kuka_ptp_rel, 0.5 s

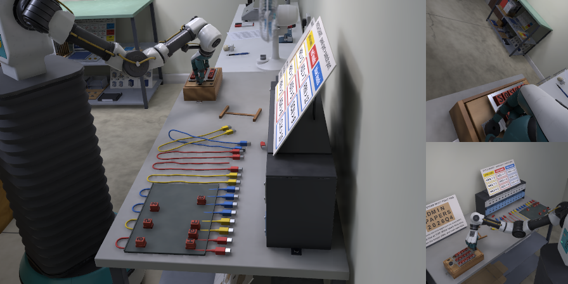R joints 43 19 67 52 -100 -70, 562 -290 929, 0 0 -100, 31 95 0, 9, tips 14 30 124, 15 64 125, 7 44 71, -10 40 63, -21 39 57. Torso joints 403. Base. Camera -581 -1591 1570, 59 65 -48, 71 -70 -7

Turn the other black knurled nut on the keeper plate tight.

PTP_REL {A1 -15.30, A2 -6.10, A3 22.90, A4 -30.68, A5 16.49, A6 54.81}
GRIP(0.0)
SET_thumb({thumb_x 0.4, thumb_y 0.9, thumb_z -0.1})
SET_index({index_x 0.1, index_y -1.0, index_z 0.2})
SET_middle({middle_x 0.1, middle_y 0.2, middle_z -4.4})
SET_ring({ring_x 0.2, ring_y 0.3, ring_z -4.1})
SET_little({little_x -0.4, little_y 0.2, little_z -2.2})
